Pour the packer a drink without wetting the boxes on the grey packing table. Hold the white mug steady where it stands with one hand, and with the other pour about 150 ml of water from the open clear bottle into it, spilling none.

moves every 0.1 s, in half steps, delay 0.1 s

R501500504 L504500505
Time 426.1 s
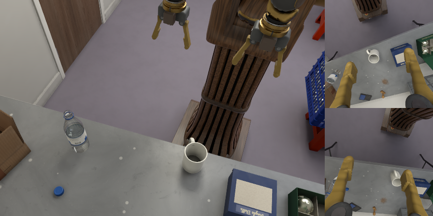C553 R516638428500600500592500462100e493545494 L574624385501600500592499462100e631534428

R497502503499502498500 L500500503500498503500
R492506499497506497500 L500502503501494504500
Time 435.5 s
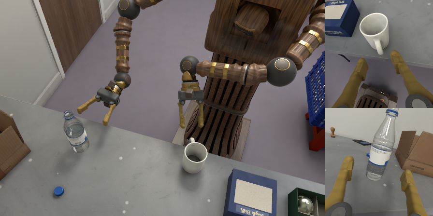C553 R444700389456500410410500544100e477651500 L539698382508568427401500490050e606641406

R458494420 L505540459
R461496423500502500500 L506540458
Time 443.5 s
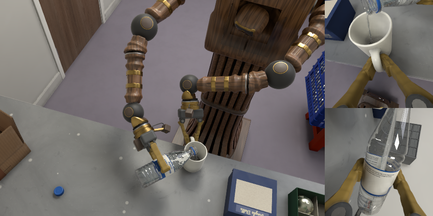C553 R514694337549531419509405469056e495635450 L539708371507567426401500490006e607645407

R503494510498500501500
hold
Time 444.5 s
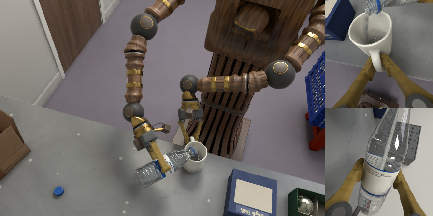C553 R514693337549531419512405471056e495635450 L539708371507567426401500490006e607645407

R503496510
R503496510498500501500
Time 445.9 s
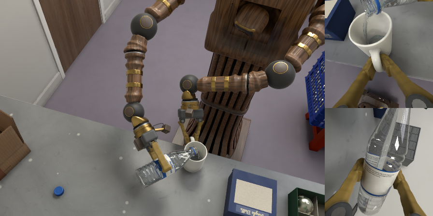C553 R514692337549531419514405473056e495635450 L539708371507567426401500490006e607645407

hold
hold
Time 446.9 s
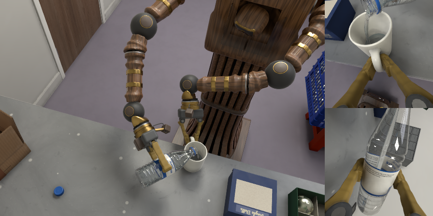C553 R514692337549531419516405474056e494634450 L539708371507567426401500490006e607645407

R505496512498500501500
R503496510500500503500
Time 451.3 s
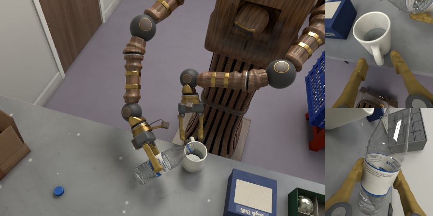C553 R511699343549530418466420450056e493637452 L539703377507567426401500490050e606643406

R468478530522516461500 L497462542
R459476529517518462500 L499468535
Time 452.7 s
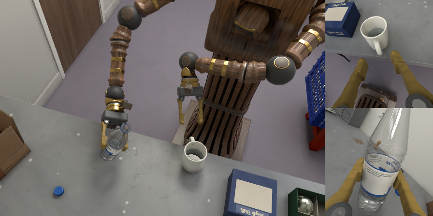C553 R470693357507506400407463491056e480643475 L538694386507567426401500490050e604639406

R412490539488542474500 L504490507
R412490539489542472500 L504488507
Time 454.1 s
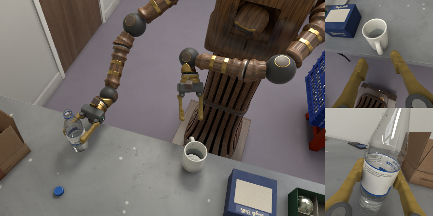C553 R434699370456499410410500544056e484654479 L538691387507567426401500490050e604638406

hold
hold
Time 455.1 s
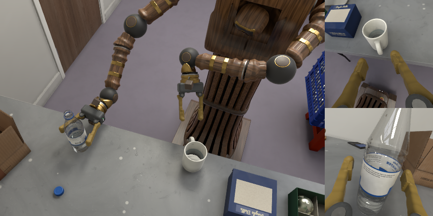C553 R434700370456499410410500544100e484655478 L538691387507567426401500490050e604638406

R518486527
R526476549e485502541
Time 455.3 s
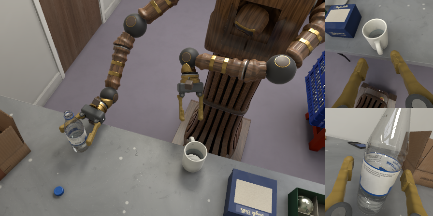C553 R434700370455499410410500545100e484654479 L538691387507567426401500490050e604638406

R534466568
R544456589500502500500
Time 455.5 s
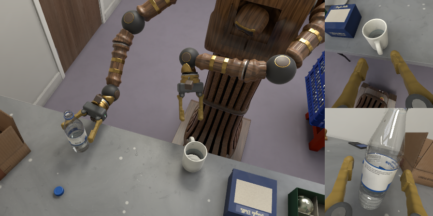C553 R436698374455499411411500545100e482654483 L538691387507567426401500490050e604638406

R551448596
R548452590500500500500
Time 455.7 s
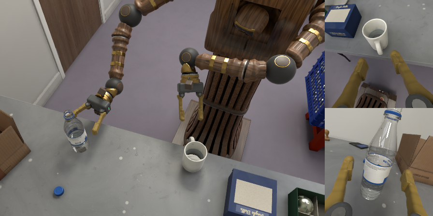C553 R439695381455500411411500545100e478652492 L538691387508567426401500490050e604638406

R541460576
R526472552
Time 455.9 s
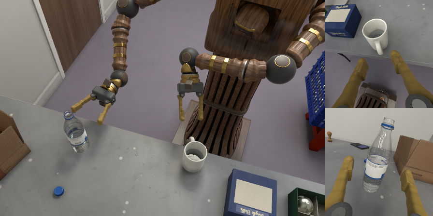C553 R443691388454500411411500546100e475649501 L538691387508567426401500490050e604638406

R516484531
hold
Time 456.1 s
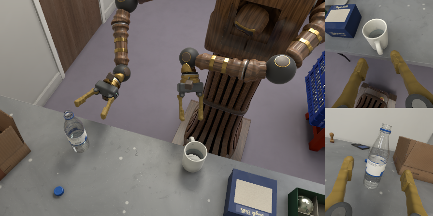C553 R445689392455500411411500545100e474645506 L538691387508567426401500490050e604638406

hold
hold
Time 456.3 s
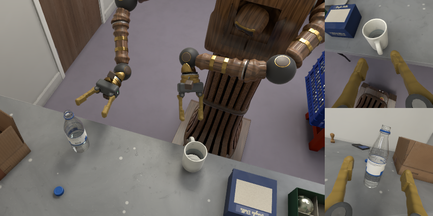C553 R446689393455500411411500545100e473645507 L538691387507567426401500490050e604638406

hold
hold
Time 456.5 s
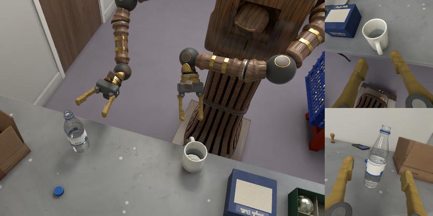C553 R446689393455500411411500545100e473645508 L538691387507567426401500490050e604638406

hold
hold
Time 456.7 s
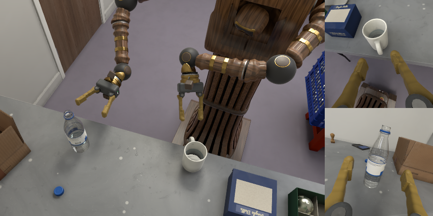C553 R446689393455500411411500545100e473645508 L538691387507567426401500490050e604638406

hold
hold
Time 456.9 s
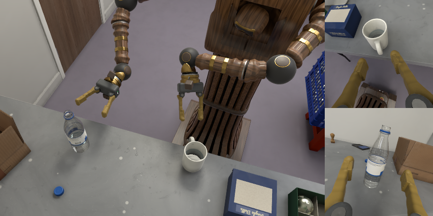C553 R446689393455500411411500545100e473645508 L538691387507567426401500490050e604638406

hold
hold
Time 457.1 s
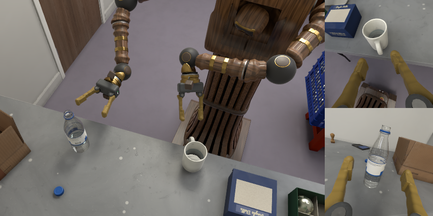C553 R446689393455500411411500545100e473645508 L538691387507567426401500490050e604638406

hold
hold
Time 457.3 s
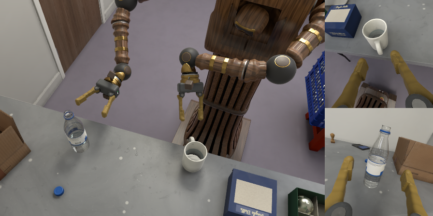C553 R446689393455500411411500545100e473645508 L538691387507567426401500490050e604638406

hold
hold
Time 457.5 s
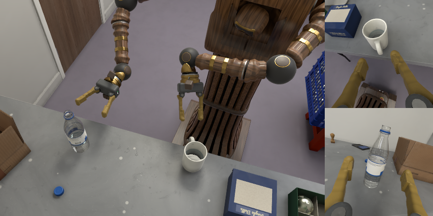C553 R446689393455500411411500545100e473645508 L538691387507567426401500490050e604638406

done
